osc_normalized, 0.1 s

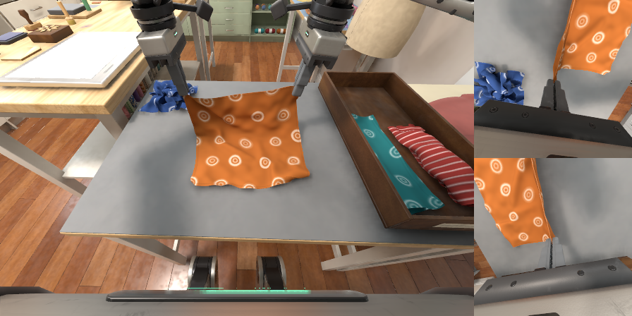R 481 -140 135, 0 11 -99, 100 -2 0, 2. L 486 128 133, -1 -9 -100, -100 2 0, 2. Base. Head 0 53. Camera 114 0 352, 61 0 -80, 0 -100 0

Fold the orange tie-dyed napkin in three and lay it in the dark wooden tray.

[0.028, -0.001, -0.029, -0.010, -0.006, 0.007, 1.00, 0.027, -0.001, -0.028, 0.015, -0.004, -0.001, 0.90, 0.000, 0.000, 0.000, 0.000, 0.000]
